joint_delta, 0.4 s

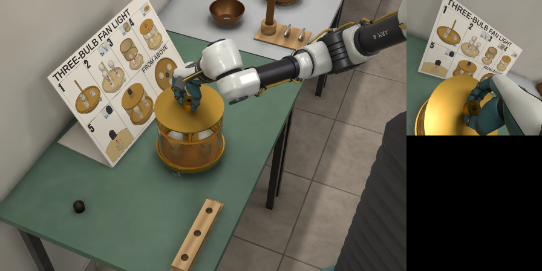R joints 0 41 104 5 -94 79, 389 -519 196, 2 1 -100, 27 -96 0, 24, tips 15 24 124, 24 61 125, 6 63 125, -10 42 56, -22 42 50. Torso joints 439. Base. Camera 731 347 1115, -27 -61 -75, -91 41 -1

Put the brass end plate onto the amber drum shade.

R502493491494507497485t503527491i498487495m499486493r500500500l500500500 B500500500
